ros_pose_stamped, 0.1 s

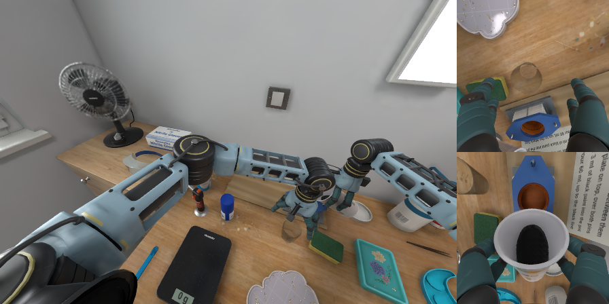R 594 -194 131, -1 5 -100, 100 0 0, 68, tips 19 -44 131, 19 41 131, -19 39 131, -19 -42 131. L 462 -69 110, 0 0 -100, 38 93 0, 112, tips 19 66 131, 19 -66 131, -19 -66 131, -19 66 131. Base. Head 23 39. Camera 134 32 618, 71 30 -63, 39 -92 0
right_pose: {position: {x: 0.5939, y: -0.1938, z: 0.1312}, orientation: {x: -0.706, y: -0.708, z: -0.015, w: 0.019}}
right_gripper: {position: 0.0684}
right_thumb: {thumb_x: 0.0186, thumb_y: -0.0436, thumb_z: 0.1312}
right_index: {index_x: 0.0186, index_y: 0.0409, index_z: 0.1310}
right_middle: {middle_x: -0.0186, middle_y: 0.0393, middle_z: 0.1312}
right_ring: {ring_x: -0.0186, ring_y: -0.0419, ring_z: 0.1314}
left_pose: {position: {x: 0.4622, y: -0.0694, z: 0.1095}, orientation: {x: 0.192, y: 0.981, z: 0.000, w: 0.000}}
left_gripper: {position: 0.1117}
left_thumb: {thumb_x: 0.0187, thumb_y: 0.0662, thumb_z: 0.1310}
left_index: {index_x: 0.0186, index_y: -0.0657, index_z: 0.1310}
left_middle: {middle_x: -0.0186, middle_y: -0.0659, middle_z: 0.1310}
left_ring: {ring_x: -0.0186, ring_y: 0.0659, ring_z: 0.1310}
base: {forward: 0.0000, left: 0.0000, turn_left: 0.000}
head: {pan: 0.400, tilt: 0.681}

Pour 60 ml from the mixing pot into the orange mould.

right_pose: {position: {x: 0.5938, y: -0.1935, z: 0.1320}, orientation: {x: -0.706, y: -0.708, z: -0.015, w: 0.019}}
right_gripper: {position: 0.0535}
right_thumb: {thumb_x: 0.0186, thumb_y: -0.0327, thumb_z: 0.1310}
right_index: {index_x: 0.0186, index_y: 0.0222, index_z: 0.1289}
right_middle: {middle_x: -0.0186, middle_y: 0.0202, middle_z: 0.1290}
right_ring: {ring_x: -0.0186, ring_y: -0.0210, ring_z: 0.1290}
left_pose: {position: {x: 0.4621, y: -0.0693, z: 0.1096}, orientation: {x: 0.192, y: 0.981, z: 0.000, w: 0.000}}
left_thumb: {thumb_x: 0.0187, thumb_y: 0.0662, thumb_z: 0.1316}
left_index: {index_x: 0.0186, index_y: -0.0662, index_z: 0.1312}
left_middle: {middle_x: -0.0186, middle_y: -0.0660, middle_z: 0.1312}
left_ring: {ring_x: -0.0186, ring_y: 0.0659, ring_z: 0.1312}
head: {pan: 0.399, tilt: 0.681}
